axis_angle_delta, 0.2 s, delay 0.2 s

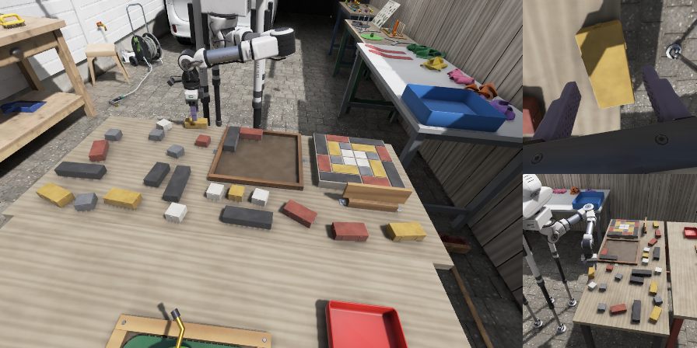R 539 -76 862, -1 -1 -100, -98 -19 1, 64. Base. Camera 1476 270 1405, -74 -3 -68, -9 99 6

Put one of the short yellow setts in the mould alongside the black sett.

position: 0.1 0.0 -2.6; rotation: -0.88 -0.06 0.48 0.1
base: 0.0 0.0 0.0
